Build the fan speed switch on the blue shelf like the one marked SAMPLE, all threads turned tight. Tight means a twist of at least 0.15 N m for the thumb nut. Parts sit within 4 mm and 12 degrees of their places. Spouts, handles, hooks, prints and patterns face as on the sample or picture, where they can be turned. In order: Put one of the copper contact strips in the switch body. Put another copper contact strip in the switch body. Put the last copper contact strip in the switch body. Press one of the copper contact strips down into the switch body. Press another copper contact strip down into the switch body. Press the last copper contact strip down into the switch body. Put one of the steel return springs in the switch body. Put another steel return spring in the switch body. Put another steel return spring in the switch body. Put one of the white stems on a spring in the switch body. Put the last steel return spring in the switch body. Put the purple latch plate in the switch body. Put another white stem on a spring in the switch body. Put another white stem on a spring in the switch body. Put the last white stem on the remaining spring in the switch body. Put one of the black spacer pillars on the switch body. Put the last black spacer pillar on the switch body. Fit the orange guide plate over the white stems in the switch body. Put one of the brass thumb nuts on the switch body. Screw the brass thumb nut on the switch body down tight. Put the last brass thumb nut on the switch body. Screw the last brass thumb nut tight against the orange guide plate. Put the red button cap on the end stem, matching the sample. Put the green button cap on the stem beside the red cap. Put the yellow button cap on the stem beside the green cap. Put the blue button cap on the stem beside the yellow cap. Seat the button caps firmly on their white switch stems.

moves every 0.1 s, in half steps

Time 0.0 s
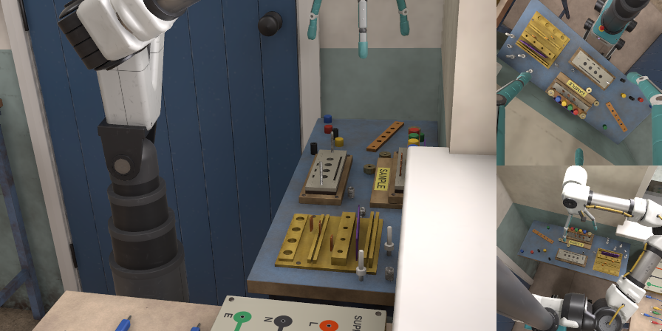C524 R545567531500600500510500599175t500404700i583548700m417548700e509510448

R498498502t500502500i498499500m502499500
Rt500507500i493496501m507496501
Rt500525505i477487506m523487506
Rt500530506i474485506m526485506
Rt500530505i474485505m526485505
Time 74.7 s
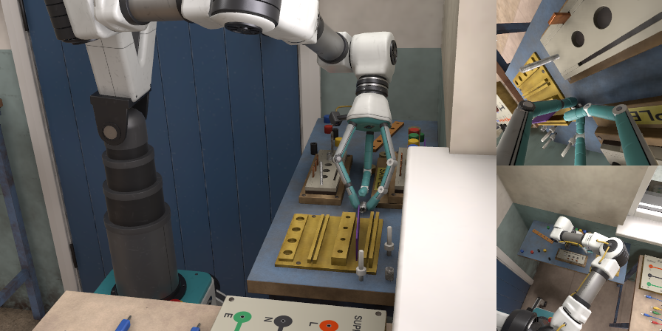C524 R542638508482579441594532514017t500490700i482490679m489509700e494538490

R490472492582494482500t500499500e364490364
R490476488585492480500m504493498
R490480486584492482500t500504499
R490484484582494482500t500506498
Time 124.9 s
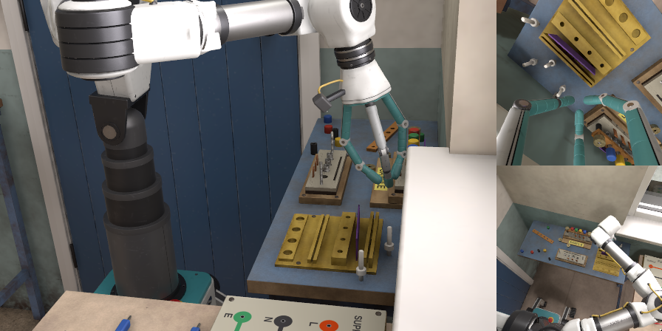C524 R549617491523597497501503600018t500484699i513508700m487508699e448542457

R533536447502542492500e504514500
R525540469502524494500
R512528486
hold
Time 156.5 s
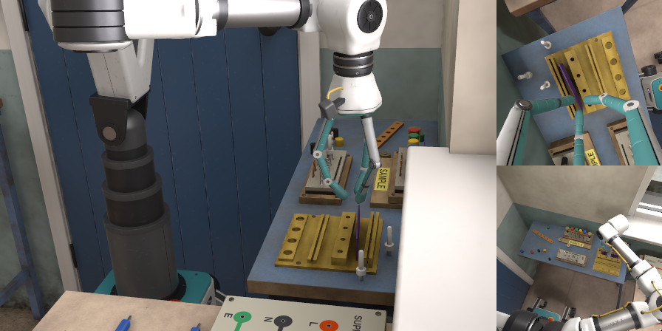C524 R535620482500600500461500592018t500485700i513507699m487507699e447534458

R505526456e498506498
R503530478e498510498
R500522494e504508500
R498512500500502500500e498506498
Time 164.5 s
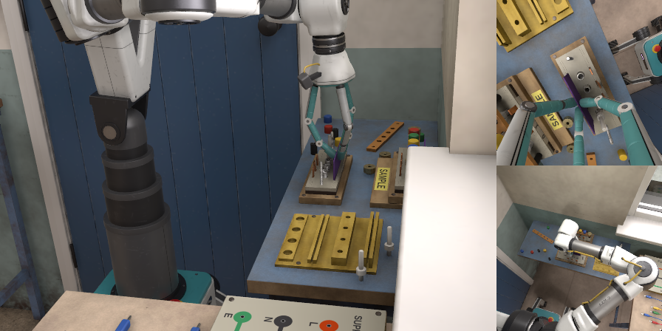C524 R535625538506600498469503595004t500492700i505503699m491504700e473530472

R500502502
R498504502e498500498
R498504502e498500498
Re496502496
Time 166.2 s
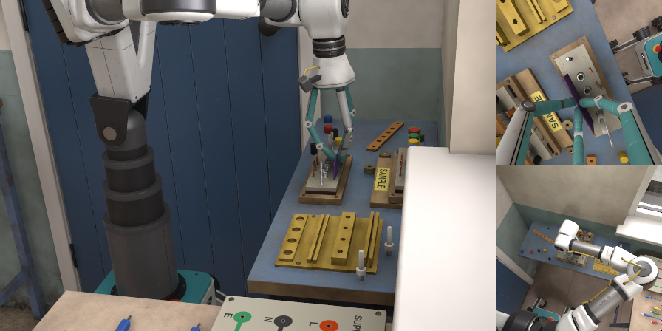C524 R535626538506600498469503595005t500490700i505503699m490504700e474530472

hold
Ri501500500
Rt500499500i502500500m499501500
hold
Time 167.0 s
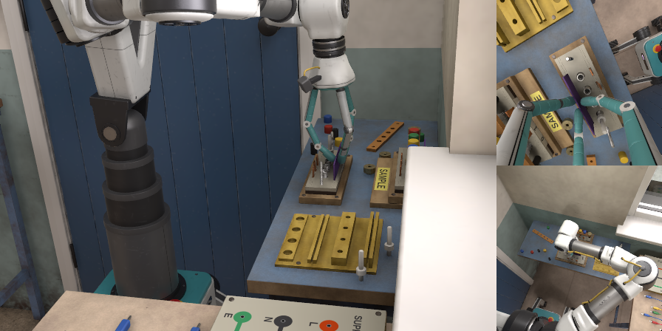C524 R535627538506600498469503595011t500487700i509505699m488506701e474530472

Rt500499500i501501500m499501500
Rm499501500
Ri501501500m499501500
Rt500499500i501501500m499501500
Ri502501500
R498494502t500492499i504502500m494504499
R498480500i503502500
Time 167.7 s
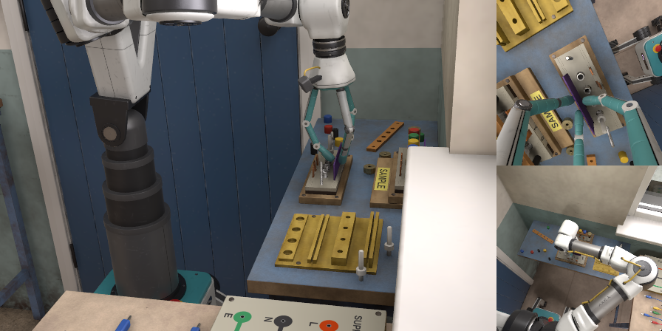C524 R535626538506600498469503595021t500482700i512507699m484509700e474530472

R498464494
R499454474500502500500t500498500
R497454448500506500500e453484473
R496466412500510502500e437492462
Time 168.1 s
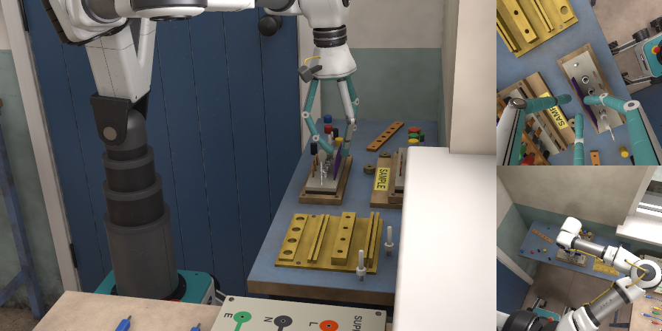C524 R536620533506600499470503595027t500478699i513508699m481511700e470528470

R495478384500512502500e423504454
R494492366502514504500e417514452
R494496356502516504500
R494496354500516502500
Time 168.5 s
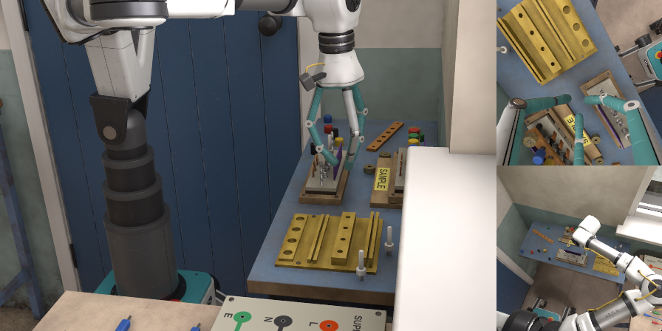C524 R535618512504600499478501597027t500478699i513508699m481511700e458529463

R492496352500516502500
R492498352500516502500e435520472
R492498352500516504500
R494498352500516504500
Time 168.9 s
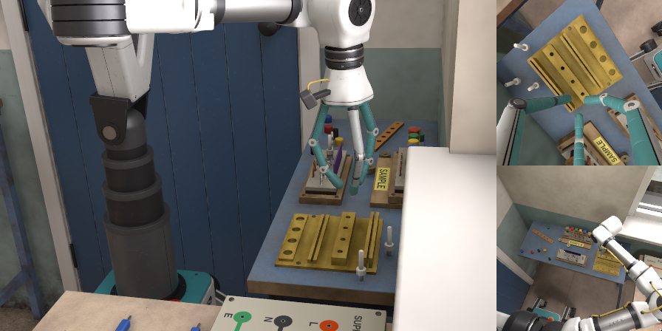C524 R534619491503600500485501599027t500478699i513508699m481511700e447532458

R494496354498516502500
R494496354498516502500e470516489
R494498358498516502500e478510493
R493502374500514502500e488506496
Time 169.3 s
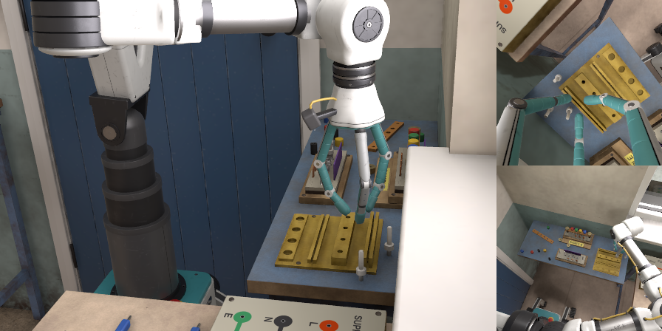C524 R533619465501600500495500600027t500478699i513508699m481511700e441534456

R495508396500512502500
R496520430
R497528460
R498524482498502500500
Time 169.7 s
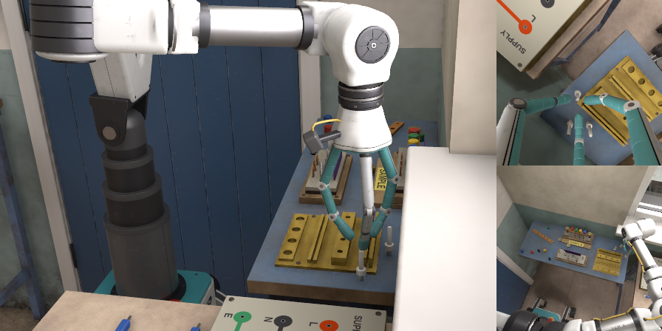C524 R533622453500600501499499600027t500478699i513508699m481511700e441536456

hold
hold
hold
hold
Rt500506500m506497500
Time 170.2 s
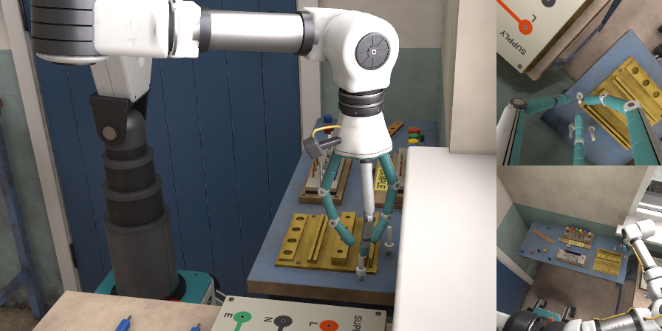C524 R533623452500600500500500600027t500478699i513508699m481511700e441536456

hold
hold
Rt500502500
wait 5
R498508504
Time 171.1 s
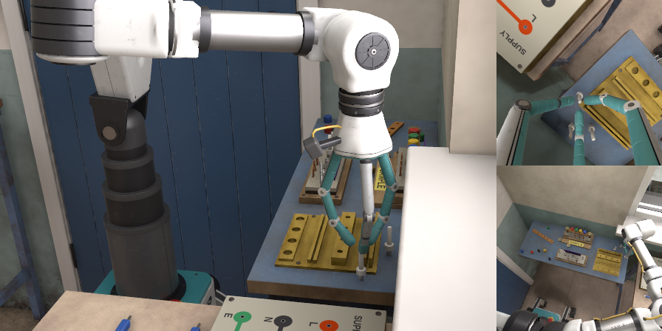C524 R533623452500600500500500600018t500485699i513508699m486508700e441536456

R498518504
R498530504
R498534502
R498534502
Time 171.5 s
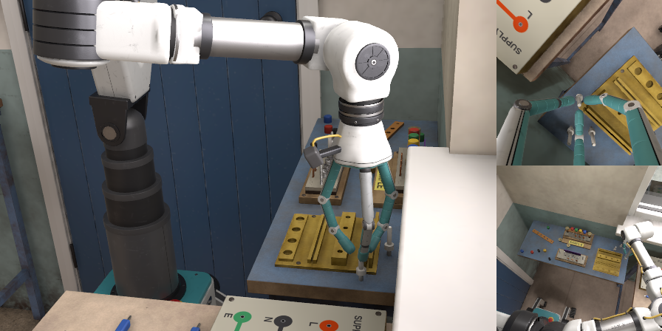C524 R533628453500600500500500600018t500485699i513508699m486508700e441538456

R498530502
R498520504
hold
hold
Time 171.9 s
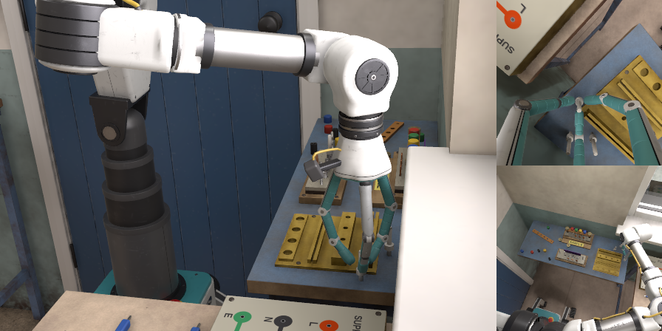C524 R533632453500600500500500600018t500485699i513508699m486508700e442539456

hold
R498498502
hold
Rt500506500i494496500m506496500
hold
Rt500506500i494496500m507496500
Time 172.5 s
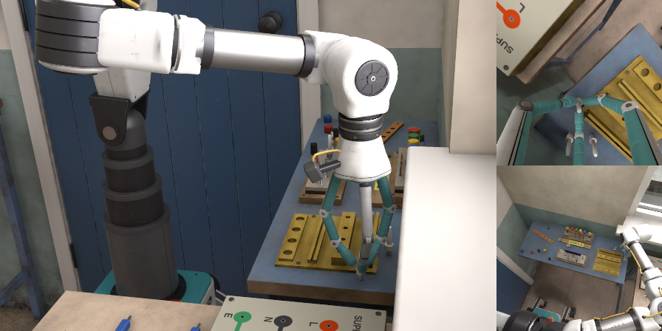C524 R532632453500600500500500600009t500489699i509505700m491505700e442539456

Rt500504500i496498500
Rt500504500m504498500
Rt500507500i495497500m506497499
Rt500508499i493496498m508496497
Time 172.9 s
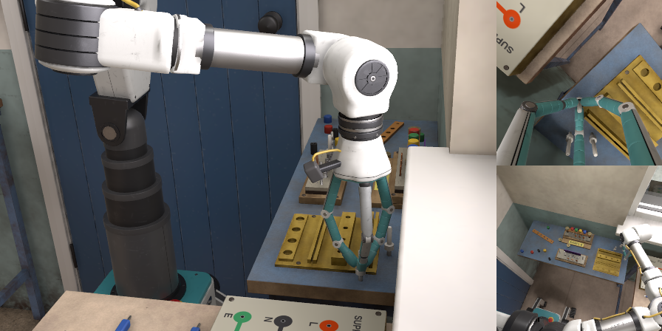C524 R532632453500600500500500600004t500492700i508505701m493505701e442539456

Rt500508498i491495497m509495496
Rt500508497i490494496m509494496
Rt500507497m509493496
hold
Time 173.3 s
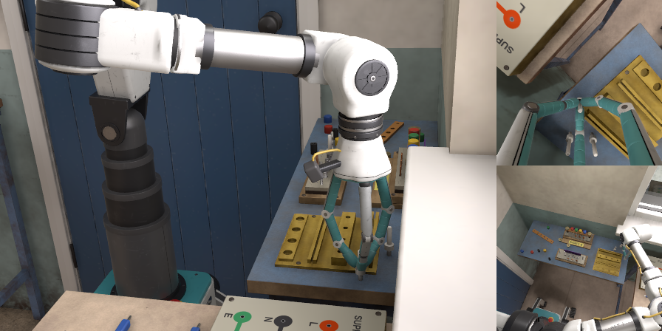C524 R532632453500600500500500600003t500493700i507505701m493505700e442539456

hold
R498480504
R498464510
R499446530500498500500e500480502
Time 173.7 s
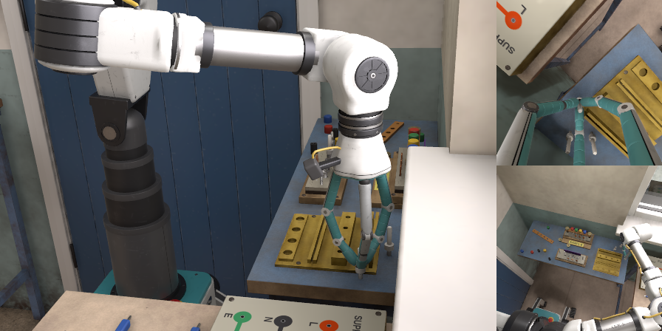C524 R532630453500600500500500600003t500493700i507505701m493504700e441539455

R498442558500496500500
R498448592500492500500
R497460620500490500500
R496468636500488502500
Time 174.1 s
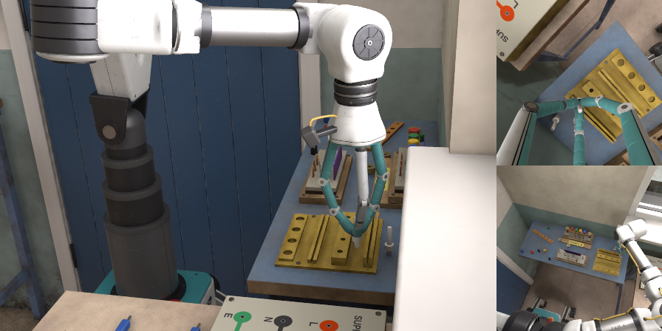C524 R532623462500600500497500600003t500493700i507505701m493504700e441536456

R496472646500488502500
R498472650502488502500
R496474650502488500500
R496474650502488500500
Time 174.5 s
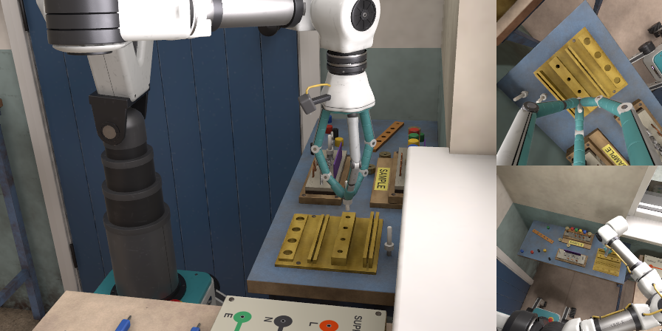C524 R532618487500600500490500599003t500493700i507505701m493504700e446534458

R494474648502488500500e549464525
R496474648502488500500e557454532
R496472650502488500500
R496474650502488500500
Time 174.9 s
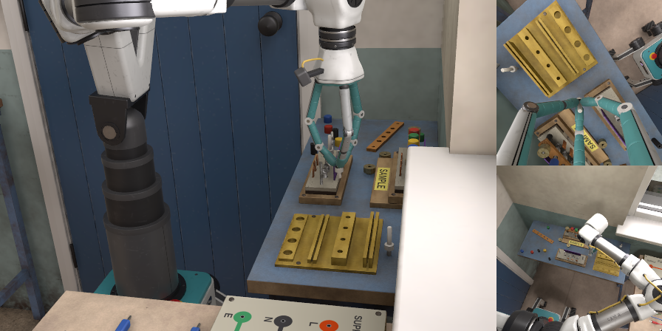C524 R532615508500600500484500599003t500493700i507505701m493504700e455527462

R496474648502488502500
R496482642502488502500e573472548
R497492632502488502500
R495516606
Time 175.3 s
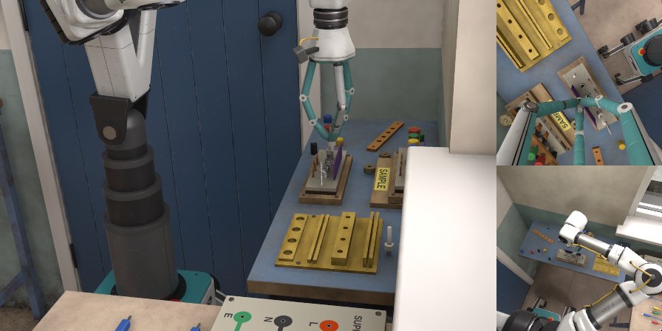C524 R532612531499600500477499597003t500493700i507505701m493504700e468522470

R496536576502494500500
R497548544
R499546522
R498534510
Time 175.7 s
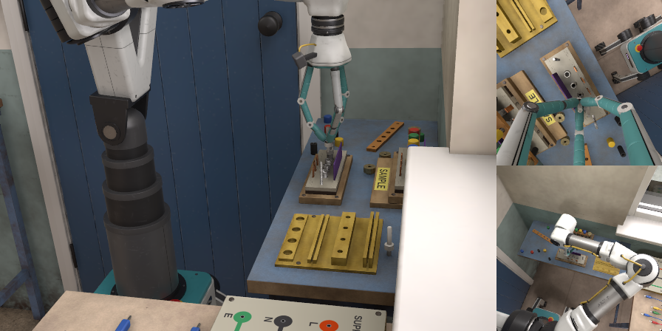C524 R531617542499600501474499597003t500493700i507505701m493504700e474525474

hold
hold
hold
hold
R498500502
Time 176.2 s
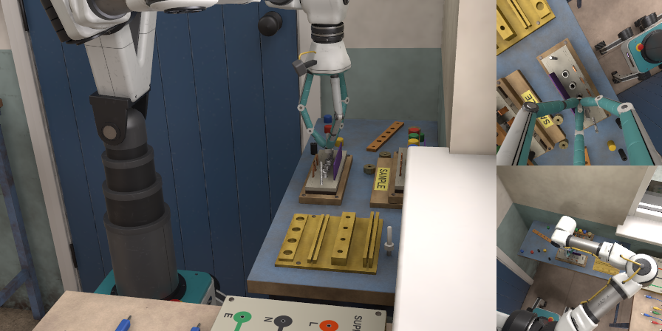C524 R531621543499600501474498597003t500493700i507505701m493504700e475526474

R498500502498500502500
R498502502
R500502504
R500502504
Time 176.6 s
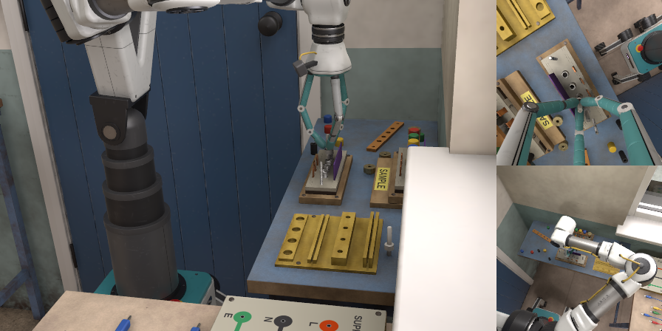C524 R531621543498600501474499597003t500493700i507505701m493504700e475526474

R500502502
R498504502
R498506502
R498506502
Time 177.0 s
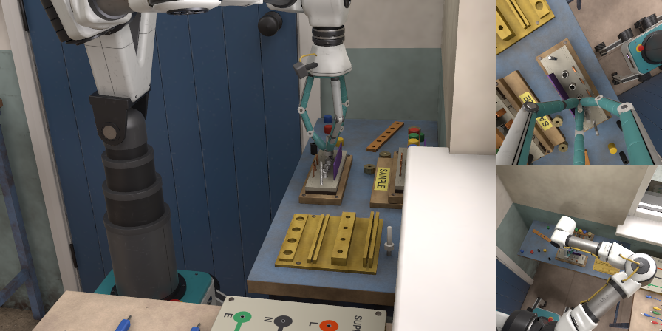C524 R531622543498600501474499597003t500493700i507505701m493504700e476527474

hold
hold
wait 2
R498502504t500500499i499499499m501499499
R498504504t500499499
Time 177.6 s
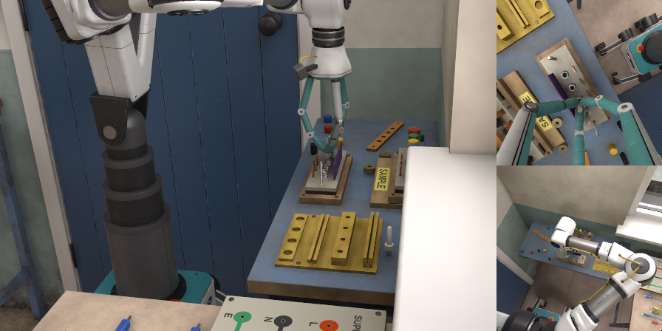C524 R531623543498600501474499597004t500493700i507505701m493504701e476527474

R498508504
R500508502t500502499
R500506502t500504499
Rt500505499
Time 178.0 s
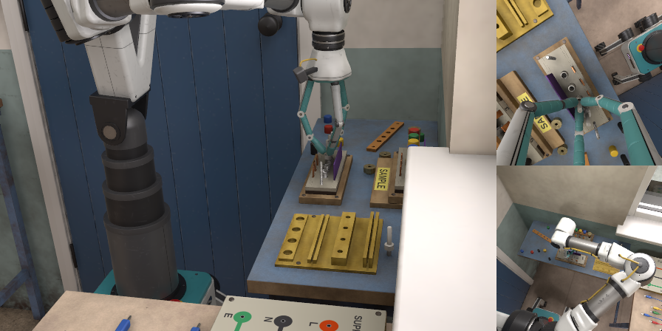C524 R531624543498600501474499597005t500491700i508505700m492505700e476528474

hold
hold
hold
hold
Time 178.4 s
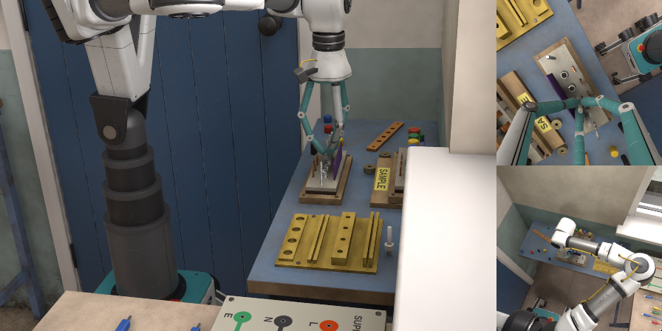C524 R531625543498600501474499597005t500493700i508505701m492505700e476528474

Rt500498499i502501499m498501499
hold
Rt500498499i502501499m498501499
Rt500497500i504502501m496502501
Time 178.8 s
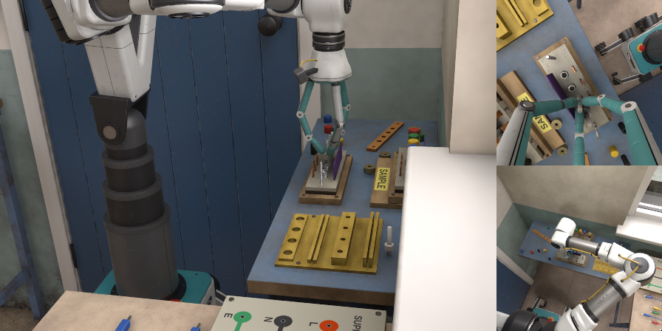C524 R531625543498600501474499597009t500491699i510506699m490506699e476528474

Rt500496500i503502500
Rt500495501i503501500m497501500
Rt500496501
hold
hold
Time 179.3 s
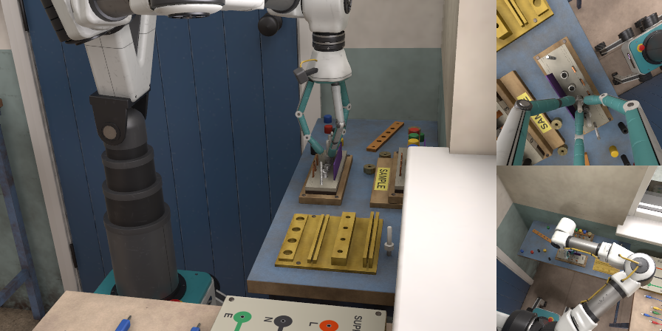C524 R531625543498600501474499597018t500485700i513508700m487508699e476528474

R498482502e496488500
R498466500
R500448488
R503440470498502500500
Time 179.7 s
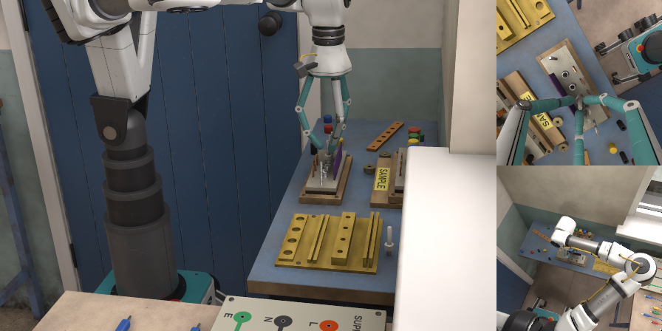C524 R531621543498600501474499597018t500485700i513508700m487508699e475526474

R510448440496506498500
R514464414494510496500e449494467
R519484392494512496500e445504463
R521496381494512494500e445514463
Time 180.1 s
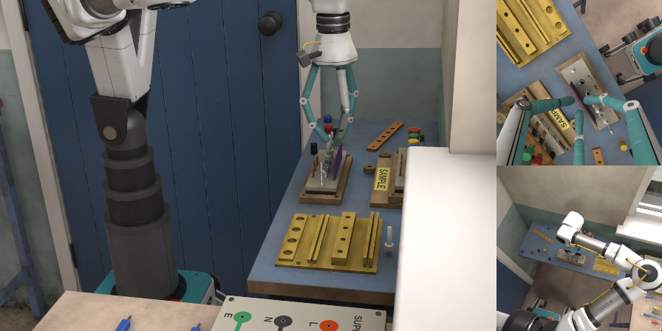C524 R534614531500600499478501598018t500485700i513508700m487508699e468524470

R523502373492512494500e445520463
R523504371492514494500e449520467
R523506369490514494500e453518471
R521504371490514494500
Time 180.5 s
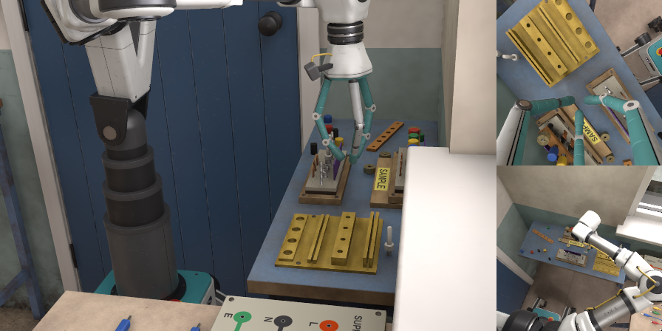C524 R538615510503600495485505599018t500485700i513508700m487508699e460526464

R521506369490514494500
R523506369492514494500
R523506371492514492500e468516483
R521506375492514494500
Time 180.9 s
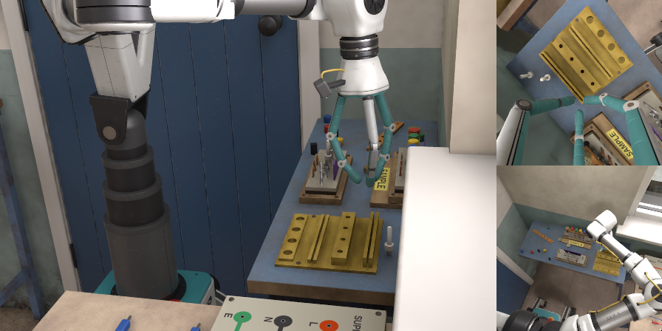C524 R542617488505599491493509599018t500485700i513508700m487508699e454530461

R519510390492512494500
R516518410492510496500
R512526438494506496500
R507530464
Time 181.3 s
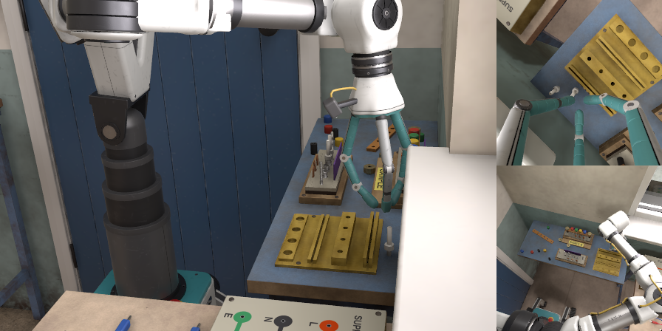C524 R545620472507599487499513599018t500485700i513508700m487508699e452532460

R502522484
hold
hold
hold
